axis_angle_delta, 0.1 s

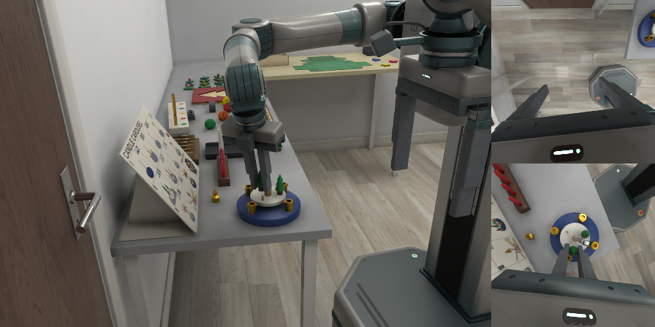R 559 60 88, -15 -17 -97, -74 67 0, 20. L 414 441 261, 0 0 -100, 0 -100 0, 128. Base. Camera 766 892 541, -18 -89 -42, -97 22 -4

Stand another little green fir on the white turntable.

right position: -0.2 0.0 -0.6; rotation: 0.04 1.00 -0.04 0.2; gripper: 0.0
left position: 0.0 0.1 0.0
base: 0.0 0.0 0.0
